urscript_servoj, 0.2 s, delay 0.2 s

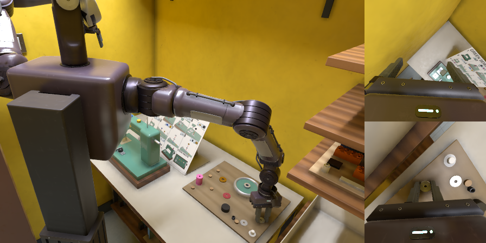R joints 87 105 -138 76 -47 6 -128, 98 -668 24, -16 -4 -99, -22 97 0, 27. L joints 147 27 -129 79 -74 34 136, 601 213 554, 39 -1 -92, -1 -100 0, 110. Torso joints 807. Base. Camera -601 -372 822, 87 7 -48, 11 -99 6
servoj([1.5098, 1.8347, -2.4126, 1.3312, -0.8150, 0.1048, -2.2318]) # right
rq_move(193) # right
servoj([2.5659, 0.4688, -2.2511, 1.3791, -1.2928, 0.5906, 2.3807]) # left
rq_move(0) # left
set_torso([0.807])
set_base([0.000, 0.000, 0.0000])

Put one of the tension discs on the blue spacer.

servoj([1.3874, 1.9553, -2.1208, 1.4929, -0.9765, 0.0127, -2.2926]) # right
rq_move(255) # right
servoj([2.5645, 0.4730, -2.2508, 1.3842, -1.2902, 0.5867, 2.3831]) # left
set_torso([0.808])
set_base([0.000, 0.000, 0.0001])
